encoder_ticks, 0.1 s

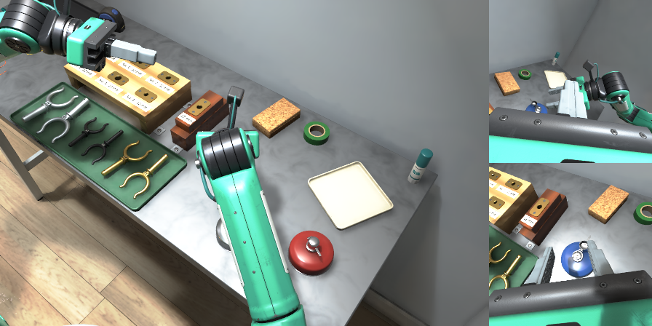R joints 46 34 -41 116 -132 74 17, 634 -97 934, 58 48 -66, 63 -77 0, 50. L joints 63 41 -49 124 64 -44 -145, 571 21 1120, 50 -84 -22, -79 -54 29, 0. Torso joints 554. Camera 192 -481 1590, 49 38 -78, 61 -79 0
2572,2431,1587,3365,544,2894,2239,50,2768,2514,1493,3454,2779,1545,399,0,554

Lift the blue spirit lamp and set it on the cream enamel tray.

2530,2443,1581,3407,468,2915,2317,90,2768,2514,1493,3454,2779,1545,400,0,554
